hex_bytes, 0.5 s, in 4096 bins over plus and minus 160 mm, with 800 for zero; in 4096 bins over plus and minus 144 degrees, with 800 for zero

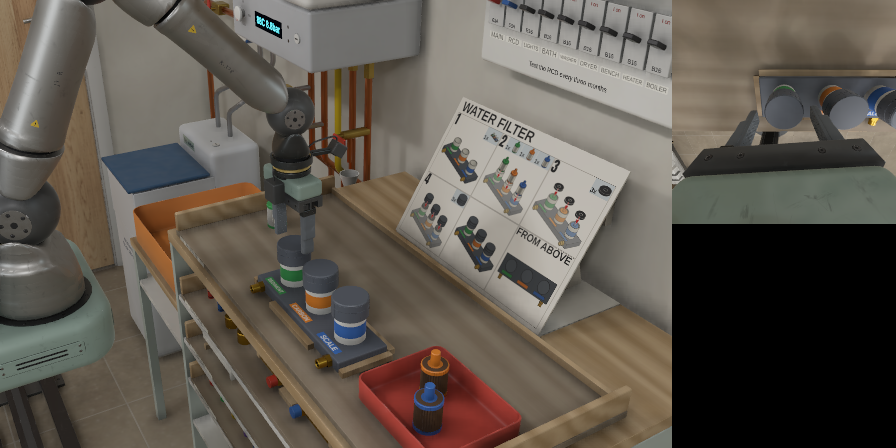R -73 630 1142, 0 100 0, 58 0 -82, 74. Camera 752, 0 47 88, 100 0 0

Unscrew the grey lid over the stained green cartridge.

8058018EB800800800B0D
